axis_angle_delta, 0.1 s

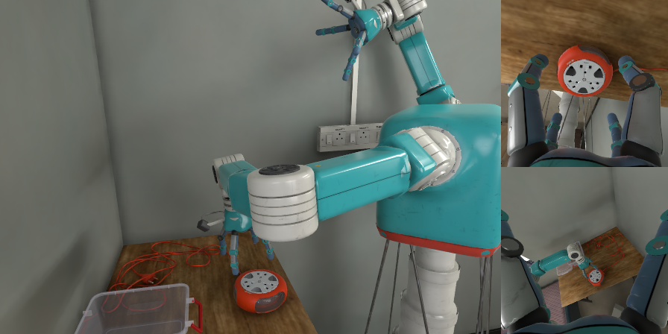R 272 137 1373, 71 55 -43, -10 -53 -84, 126, tips 0 -105 99, 104 0 100, 0 104 100, -104 0 100. L 377 366 889, -8 -13 -99, 97 21 -10, 112, tips 0 64 125, 67 0 124, 0 -61 125, -62 0 125. Camera -45 953 1293, 55 -80 -25, -83 -56 -3

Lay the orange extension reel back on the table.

right position: 0.0 0.0 0.0; thumb: 0.0 0.0 0.0; index: 0.1 0.0 -0.1; middle: 0.0 0.2 -0.2; ring: -0.1 0.0 -0.1
left position: 0.0 0.1 1.3; rotation: -0.23 0.95 -0.20 0.2; gripper: 12.6; thumb: 0.0 2.8 -1.4; index: 2.8 0.0 -1.5; middle: 0.0 -3.1 -1.5; ring: -3.1 0.0 -1.5
